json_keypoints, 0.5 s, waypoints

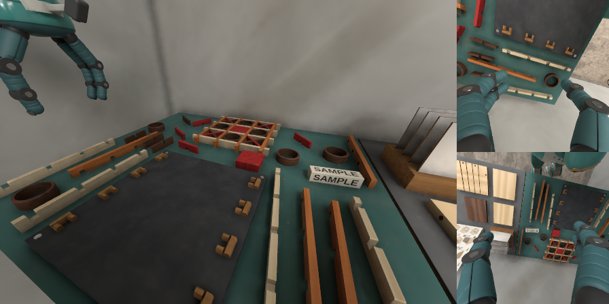R 318 -151 1261, 0 0 -100, 0 100 0, 126, tips 0 -75 146, 12 74 147, -12 74 147. L 439 335 1002, -1 1 -100, -100 1 1, 87, tips 0 55 146, 12 -48 147, -12 -49 147. Base. Head 10 30. Camera 197 15 1059, 85 15 -50, 17 -99 0
{"right": {"points": [318.4, -151.1, 1381.1, 318.3, -223.8, 1260.9, 318.5, -77.7, 1261.3], "thumb": [0.0, -74.9, 145.6], "index": [11.5, 73.6, 146.7], "middle": [-11.5, 73.6, 146.7]}, "left": {"points": [440.0, 334.0, 1121.6, 385.9, 335.8, 1001.9, 492.7, 334.9, 1001.3], "thumb": [0.0, 55.4, 146.0], "index": [11.5, -48.5, 146.9], "middle": [-11.5, -48.5, 146.9]}, "base": [0.0, 0.0, 0.000], "head": [0.170, 0.525]}

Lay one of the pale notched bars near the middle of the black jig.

{"right": {"points": [318.5, -150.9, 1381.1, 318.4, -223.6, 1260.9, 318.6, -77.5, 1261.3]}, "left": {"points": [432.4, 331.3, 1081.9, 399.9, 319.1, 961.6, 465.0, 349.2, 962.3], "thumb": [0.0, 39.5, 146.0], "index": [11.5, -26.8, 146.9], "middle": [-11.5, -26.8, 146.9]}, "base": [0.0, 0.2, 0.000]}
